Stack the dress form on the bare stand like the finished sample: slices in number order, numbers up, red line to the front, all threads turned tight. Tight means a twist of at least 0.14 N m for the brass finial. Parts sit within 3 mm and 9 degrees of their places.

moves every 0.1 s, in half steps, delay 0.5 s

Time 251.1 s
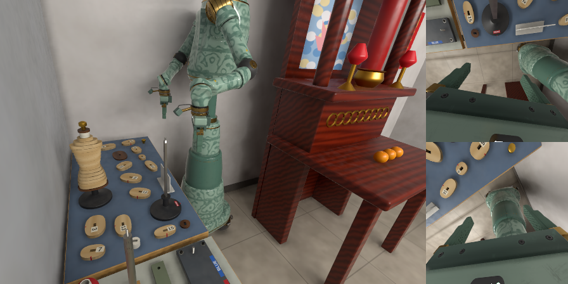C525 R430613577500600499483501599110e443533643 L490598447500600500483500599110e538526500

hold
L490504517499500506500
L473510543497500515500
L458514567495500524500
L445518582495500530500
L441520590495498532500
L441520592495498532500e505524593
L441520590493500532500
L440518588494500534500
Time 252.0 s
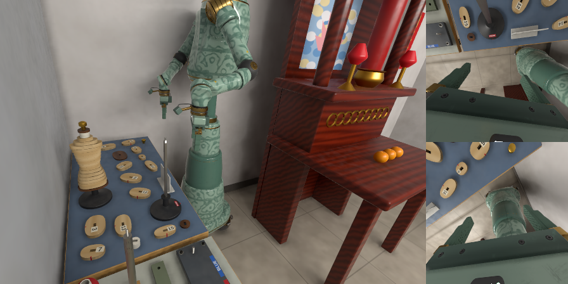C525 R430613576500600499483500599110e443533643 L485600455490599498483500599110e541529507

L449516580495500530500
L461512560497500521500
L476508536497500515500
L490504517
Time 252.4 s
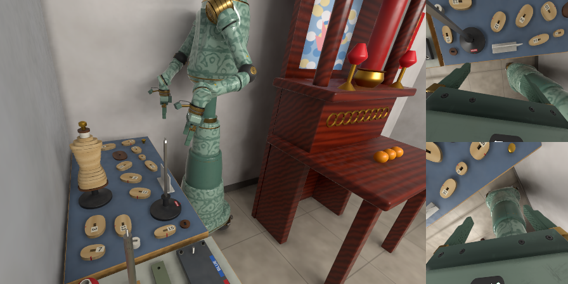C525 R430613577500600499483501599110e443533643 L472604474467594494483500598110e542533526

hold
hold
hold
B500501502
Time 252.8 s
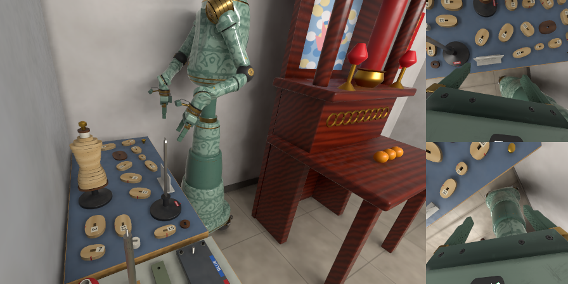C525 R430613577500600499483501599110e443533643 L463607488451587491483500598110e542534538

B500505506
B500509512
B500514518
B500518524
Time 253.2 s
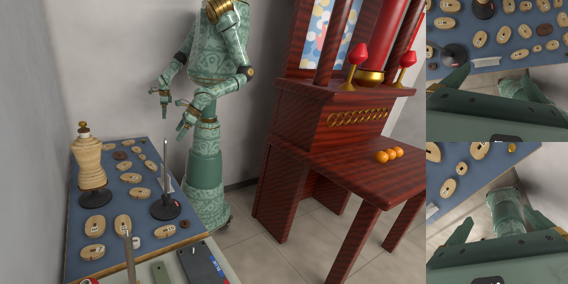C525 R430613576500600499483501599110e443533643 L463607488451587491483500599110e542534538

B500522529
B499527535
B499531539
B499534544
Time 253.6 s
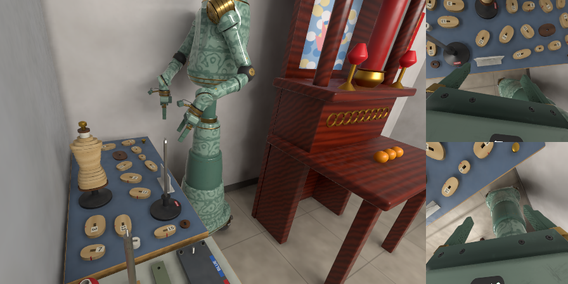C525 R431613571500600499480501598110e442533638 L467607484451587489479501598110e545534536

B499536548
B499540551
B498542554
B498543556
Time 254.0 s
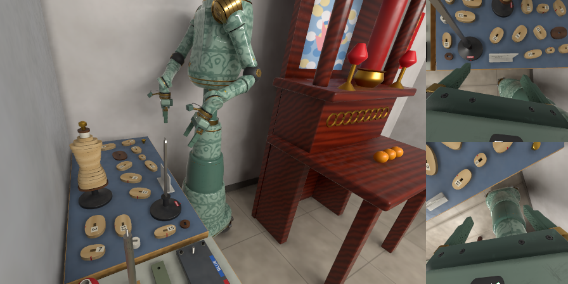C525 R436613553500600499470501595110e441533621 L481607470452587484470501595110e553534530

B498545558
B498546559
B498546560
B498546561
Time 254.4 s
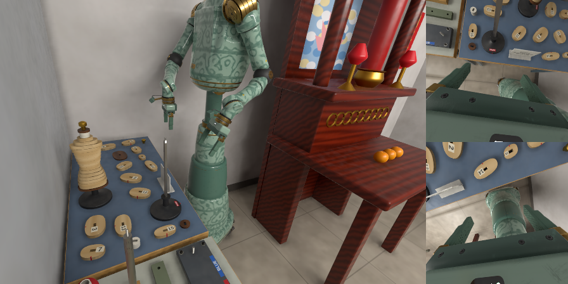C525 R448613527500600499455501590110e442533595 L505608453455587477455500590110e567534523

B498546560
B498544557
B498543556
B498541553
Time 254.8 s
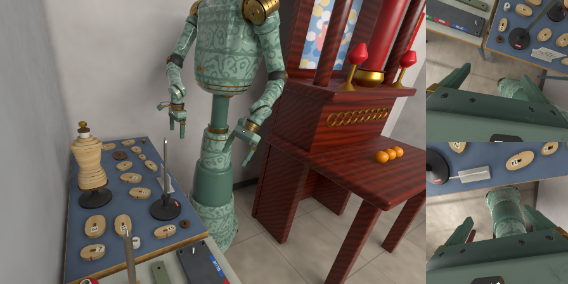C525 R466613500500600500440500580110e448533566 L535608437460587470440500580110e583534517

B499538549
B499536546
B499533542
B499528538
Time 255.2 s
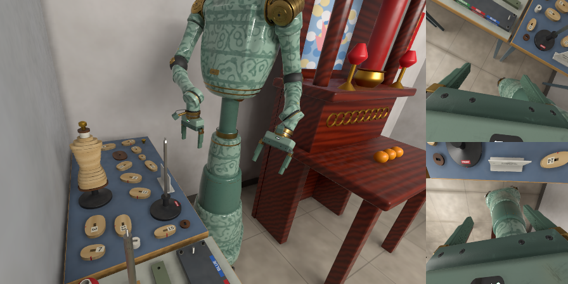C525 R488613477500600500427500568110e459533539 L568608427466587463427500568110e601534514

B500525533
B500521527
B500516521
B500512516
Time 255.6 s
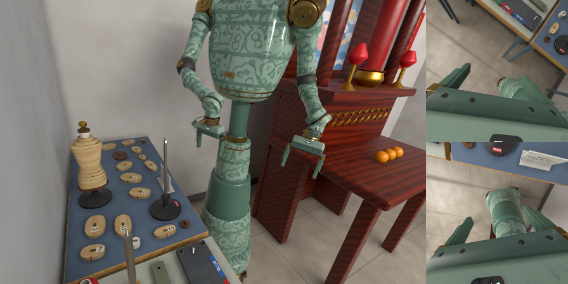C525 R508613462500600500418500558110e471533519 L594608423471587459418500558110e615534514

B500508510
hold
hold
hold
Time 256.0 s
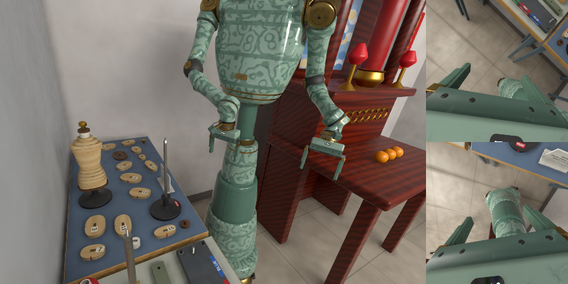C525 R522613454500600500414500550110e479533508 L611608423475587457414500550110e623534515

hold
hold
hold
hold
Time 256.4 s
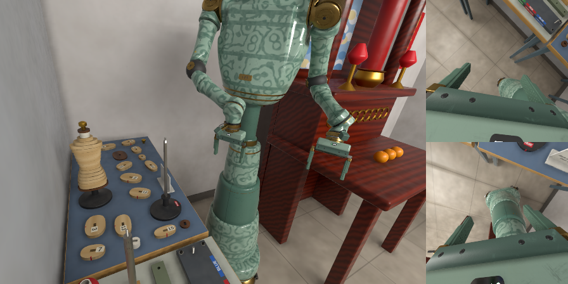C525 R525613453500600500413500549110e481533505 L614608423476587456413500549110e625534516

hold
hold
R500504500 L500504500
R500510500e506518507 L500512500e518506498
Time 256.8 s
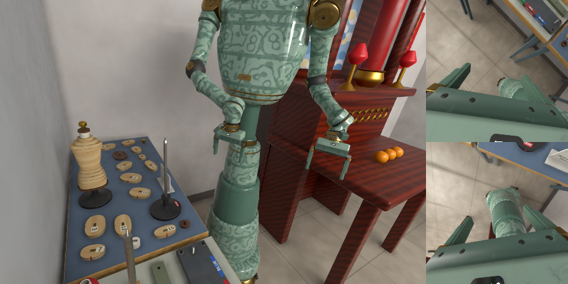C525 R524613453500600500413501549110e481533505 L614608423476587456413500549110e625534516

R500518502e507530513 L500518500e528512498
R500526502e507538511 L500524502e524520498
R500532500e508540508 L500530500e520526497
R500540500e510546508 L500540500e521532495
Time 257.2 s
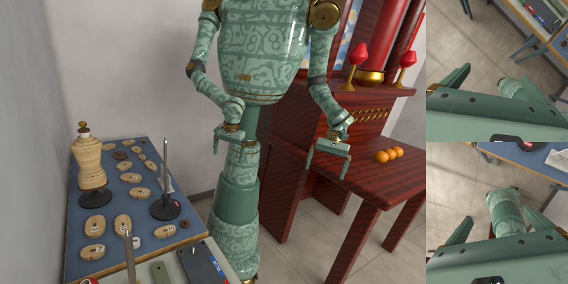C525 R524614453500600500413501549110e481533505 L614608423476587456413500549110e625534515

R500544498e510546508 L500546500e519534495
R500552500e512548507 L500552500e519536492
R500548500e510546506 L500548500e515536494
R500540500e505544505 L500540500e512536497
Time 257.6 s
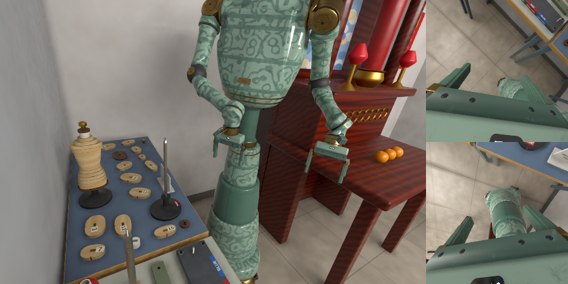C525 R524620453500600500413501549110e483540508 L614613423476587456413500549110e630538515

R500538502e503544505 L500538502e512536497
R500540502e505544505 L500538500e512536497
R500542500e505544505 L500540500e510536498
R500540500e505544505 L500540502e510536498
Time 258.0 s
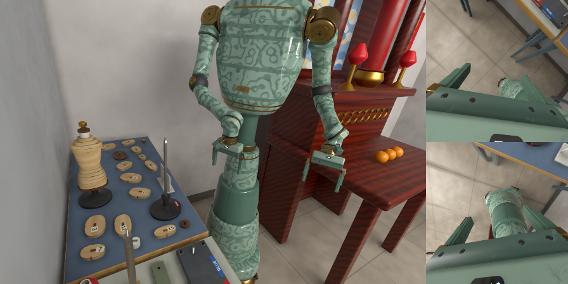C525 R524630453500600500413501549110e485550509 L614624423476587456413500549110e634546513

R500538500e505544505 L500540502e510536498
R500538500e505544505 L500538500e510536498
R500542500e505544503 L500540500e509538496
R500540500e505544503 L498540500e507538496
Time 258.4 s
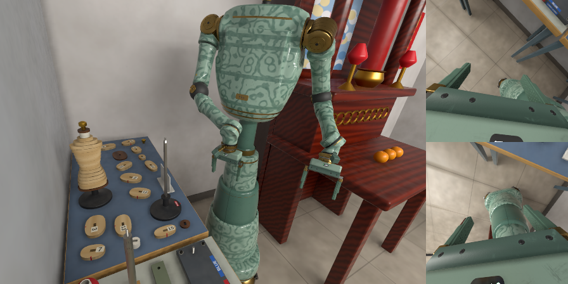C525 R524639453500600500413500549110e486560510 L614633423476587456413500549110e636554513

R500538500e503544503 L500538500e507538496
R500542500e505544503 L500540500e507538496
R500542500e505544503 L500542500e507538496
R500540502e503546505 L500540500e507538496
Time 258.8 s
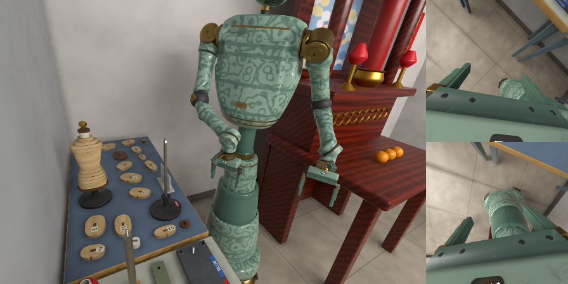C525 R524648453500600500413501549110e487569511 L614642423476587456413500549110e638562512

R500538502e503546505 L500538500e508536498
R499544502e505546505 L500542502e507538496
R500542500e505544503 L500542502e507536496
R500538500e503544503 L500538500e507536496
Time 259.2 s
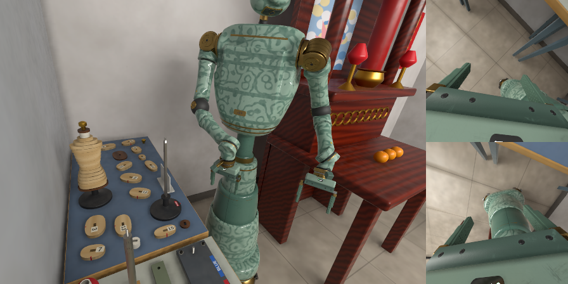C525 R524657453500600500413501549110e488579512 L614651423476587456413500549110e640570511

R500540500e503544503 L500538500e507536494
R500544500e505544503 L500542500e507536494
R500540500e505544503 L500540500e507536494
R500538500e505544505 L500538500e507534496
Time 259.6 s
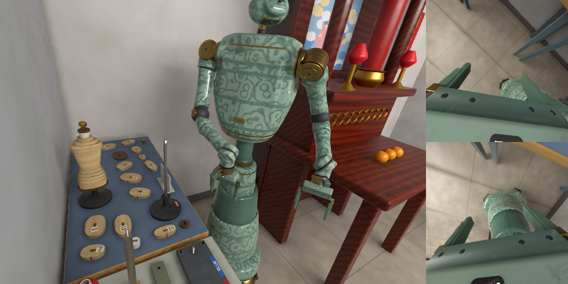C525 R524666453500600500413501549110e489589513 L614660423476587456413500549110e641578511

R500538500e505544505 L498540500e507534494
R500538500e505544503 L498538500e507534494
R500540502e505546505 L500540500e507534494
R500540502e507546504 L500540500e507534494
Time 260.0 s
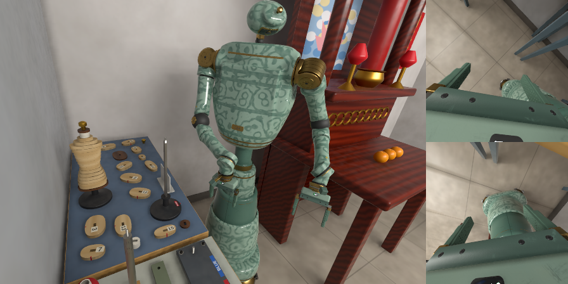C525 R524675453500600500413501549110e490598513 L614669423476587456413500549110e643586510

R500538500e507544504 L500538500e507534494
R500540500e507546504 L500538500e507534494
R500540500e507546504 L500540502e509534494
R500540500e510546506 L500540502e510532491
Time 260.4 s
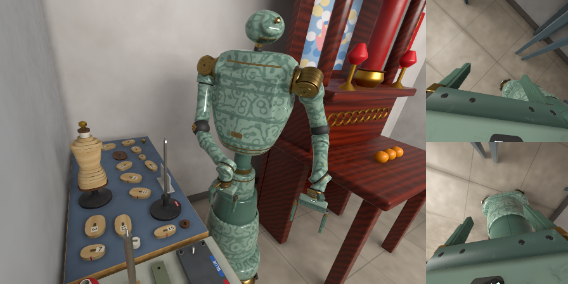C525 R524683453500600500413501549110e491608514 L614677423476587456413500549110e644594508

R500534500e510546508 L500534500e511530493
R500526500e511544510 L500526500e511526495
R500518500e512532509 L500518500e509518496
R500512500e514516507 L500512500e509508494
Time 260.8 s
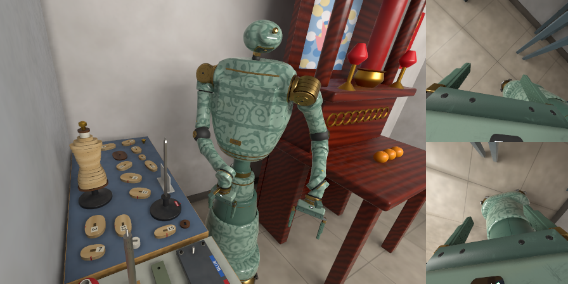C525 R524692453500600500413501549110e493618516 L614686423476587456413500549110e646601507

Re513504503 Le506500492
L500502500
hold
hold
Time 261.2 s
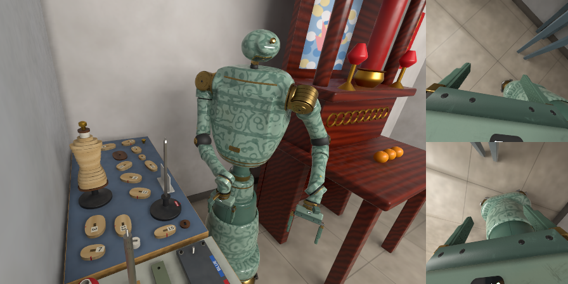C525 R524698453500600500413501549110e495627518 L614692423476587456413500549110e648606506

R496498501498500500489
R478480501493506504500
R456458504486514509500
R440442506479520515500
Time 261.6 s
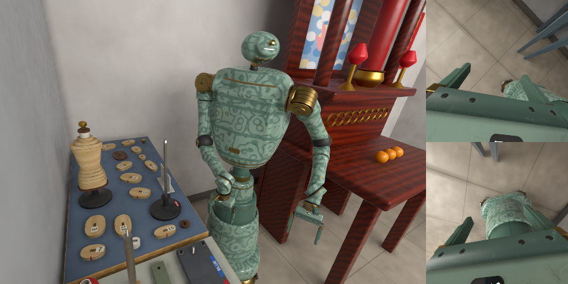C525 R524698453500600499413501549110e497627518 L614693423476587456413500549110e649606505

R430434510477524518500
R425430513479526517500
R424430518481530517500
R423430524484532518500e493502549
R427432529486532518500
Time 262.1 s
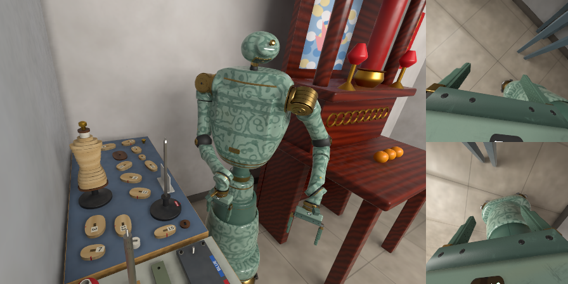C525 R518692453495600492416501555099e493629526 L614693423476587456413500549110e649606505

R430434533487534515500
R430438537491536514500
R433442540493538514500
R434442542495538513500e527498520
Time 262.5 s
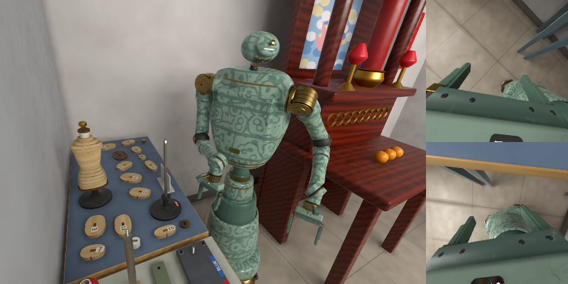C525 R502677457481596480429501571099e491630538 L614693423476587456413500549110e649606505

R435444546497538513500e526498515
R433448548499538513500e531496509
R434452550498538511500e532496505
R432454553498540509500e531496499
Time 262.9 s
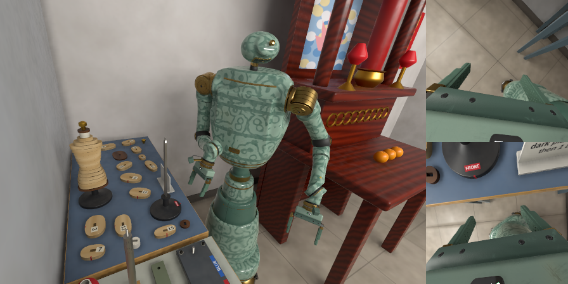C525 R487663464466591478449501586099e495629546 L614693423476587456413500549110e649606505

R430458553500540510500e527498494
R430462553502540510500e522498487
R429468556502540508500e509500484
R425470558502540508500e494504483
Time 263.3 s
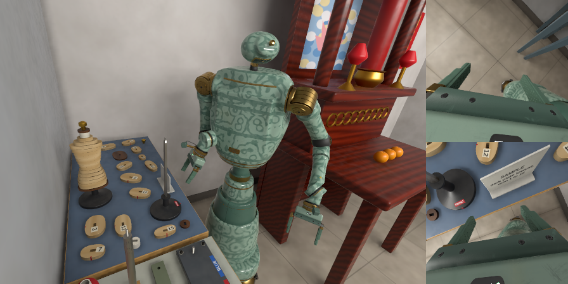C525 R473652474453588487475500597099e501629549 L614693423476587456413500549110e649606505

R421476559502540508500e487506480
R419480558502538508500e484504477
R412486562502538508500e482504473
R408494562504538507500e471504474
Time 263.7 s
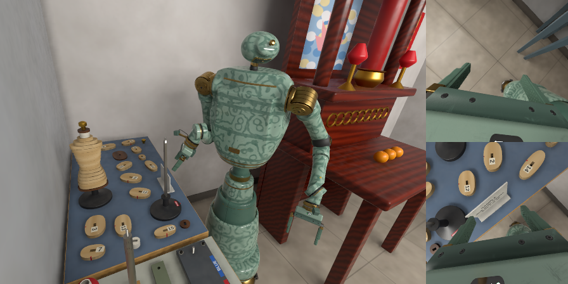C525 R458643486447585502503500600099e505628547 L614693423476587456413500549110e649606505

R405502561504536507500e455504482
R402510557504534507500e442502491
R402516554504532507500e434498499
R401522550504528507500e428494508
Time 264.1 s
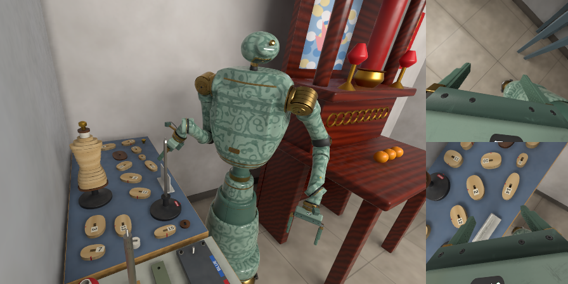C525 R441638498446582518532500595099e502629542 L614693423476587456413500549110e649607505

R400530548506524507500e426492515
R400534546506522507500e424488518
R401538541506520507500e424482520
R404542539504518507500e424478518
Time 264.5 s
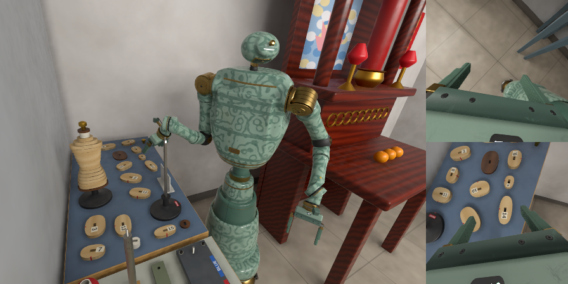C525 R421640512449579534556500583099e490630540 L614693423476587456413500549110e649606505

R404544537504516507500e424474516
R407546534505512505500e426470509
R422538528503510505500e437472502
R443528521501508504500e455478500
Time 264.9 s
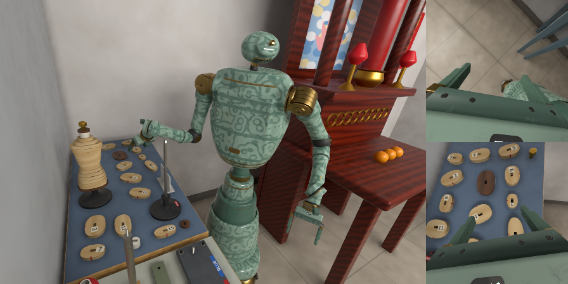C525 R400646522453575547570499572099e474627543 L614693423476587456413500549110e649606505

R472516511500504502500
R490506502
hold
hold
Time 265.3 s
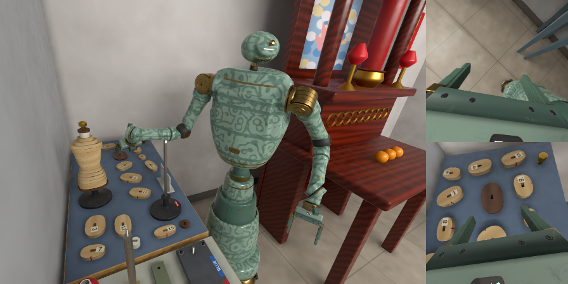C525 R380656529456571555578499563099e459621544 L614693423476587456413500549110e649606505

hold
R486518520500498500500
R472538539
R467548551500498500500
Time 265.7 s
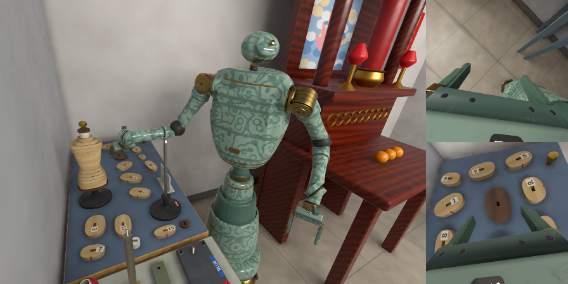C525 R374659531456570557579500561099e456620544 L614693423476587456413500549110e649607505

R468546548
R474538537
R483524522
R492512510
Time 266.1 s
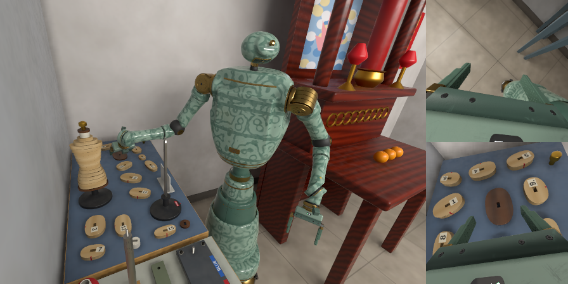C525 R371663535456569557579500561099e454618546 L614693423476587456413500549110e649607505

hold
hold
R500500500500500500477
hold
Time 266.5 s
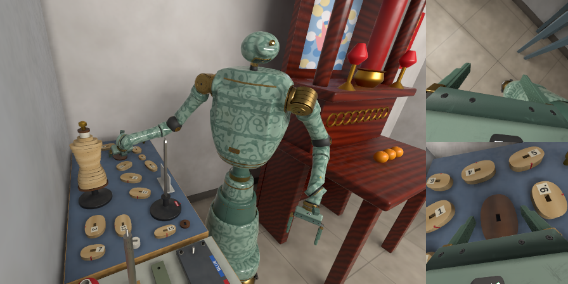C525 R366671543456569557579499562099e450615549 L614693423476587456413500549110e649607505

hold
hold
hold
R500500502500500500496
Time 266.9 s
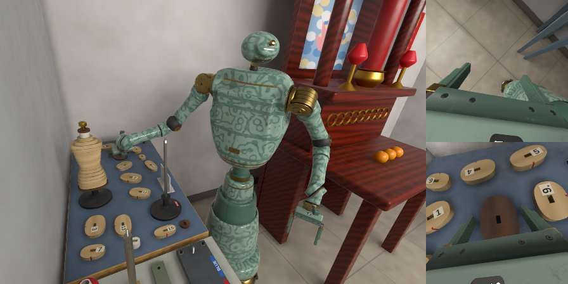C525 R365672544455570556578500562094e450615549 L614693423476587456413500549110e649607505

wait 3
R500470498500498500500e501496514
R499440496500492500500
R501424487500480500500
R507422476500468500500
R508422465500462502500e513494548
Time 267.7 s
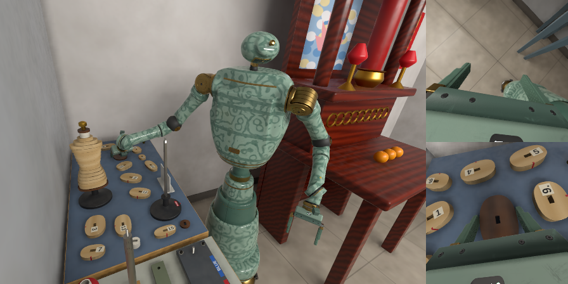C525 R365672544455569556578500562079e450615550 L614693423476587456413500549110e649607505

R511426458500462502500e506490544
R512428452500462502500e502488534
R512428446498462500500e499486529
R514432443498462500500e493484522
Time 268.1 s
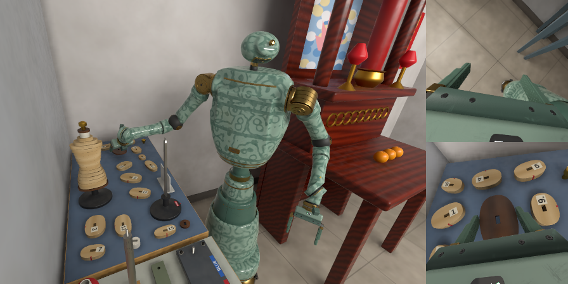C525 R366657541447570549569501573079e453615557 L614693423476587456413500549110e649606505

R513434442498462500500e490484519
R515436441498462500500e485484514
R516434437498460500500e482482510
R518438436500462498500e479480505
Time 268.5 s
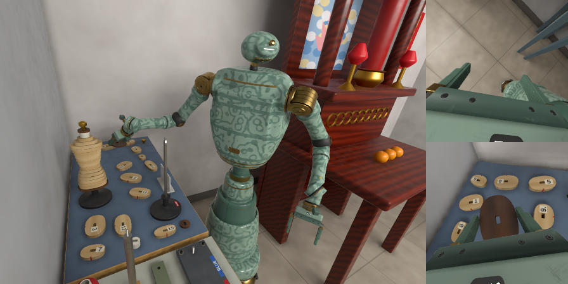C525 R368641531435569532545502589079e453612565 L614693423476587456413500549110e649606505

R520438434498462499500
R521440431498460499500
R523440431500460498500
R527444432500462498500
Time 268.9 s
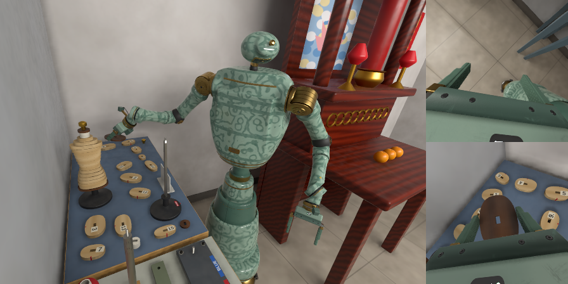C525 R372628518429569511518503598079e451609569 L614693423476587456413500549110e649607505

R531446429498460499500
R533448431500460498500e465470492
R535450430500460498500
R539452429500462498500
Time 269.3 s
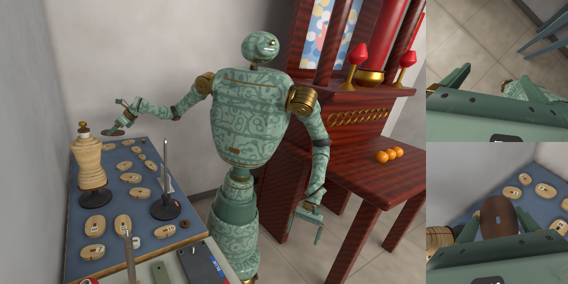C525 R376615504429570491490503599079e445605568 L614693423476587456413500549110e649606505

R543454430500462498500
R547456430500460498500
R552458431500460498500
R556460432500460500500
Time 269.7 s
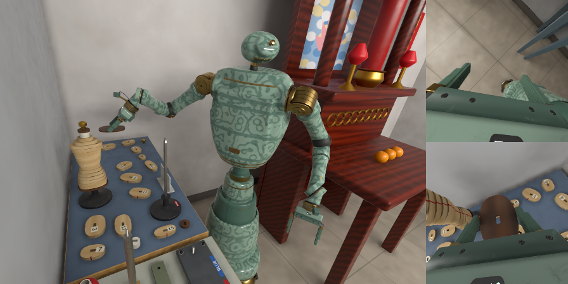C525 R383604489435571471462503592079e438599566 L614693423476587456413500549110e649607505

R560464433500460500500e477480462
R564466432500460498500e481488455
R569466433500462498500e482490451
R573468432500462500500e486496442
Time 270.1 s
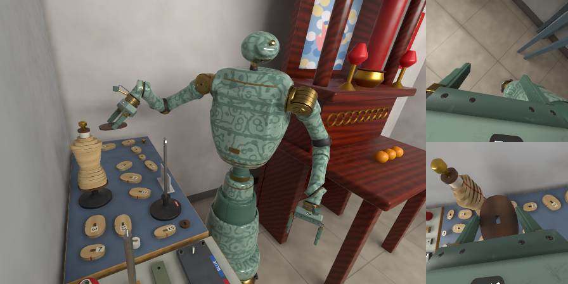C525 R393595474447571454438503578079e431592560 L614693423476587456413500549110e649607505

R577472433498460500500
R583472434498460500500
R586474435498460500500
R587476435498460500500e505504423
